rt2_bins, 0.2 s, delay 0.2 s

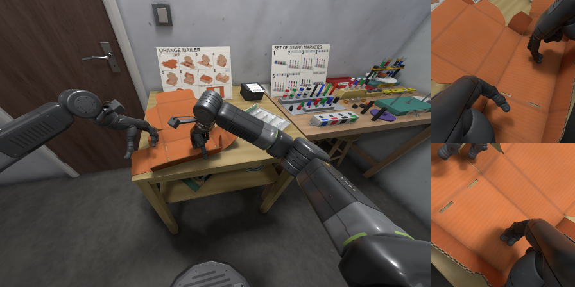R 543 -52 831, -30 -7 -95, 92 25 -31, 80, tips 15 -1 124, 24 94 125, 7 94 125, -10 40 66, -21 39 60. L 561 137 871, -33 -19 -92, -81 55 18, 96, tips 15 36 106, 21 -65 126, -4 -111 126, -16 -130 111, -36 -120 89. Base. Head -12 36. Camera 157 -18 1267, 68 -17 -71, -21 -98 3

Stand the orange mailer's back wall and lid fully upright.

0 128 128 128 128 128 128 81 128 128 128 128 128 128 128 128 128 128 128 128 128 128 128 138 136 131 114 158 161 0 128 128 128 128 128 128 128 128 128 128 128 128 128 128 128 128 128 128 128 128
